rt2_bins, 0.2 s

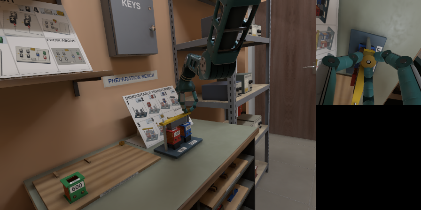R 479 -380 990, 0 0 -100, -93 36 0, 22, tips 0 -20 152, 17 10 152, -15 9 151. Base. Camera 30 383 1203, 63 -75 -20, -78 -62 -11

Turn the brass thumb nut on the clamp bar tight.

0 128 128 128 128 127 96 243 128 128 128 128 128 128 128 128 128 128 128 128
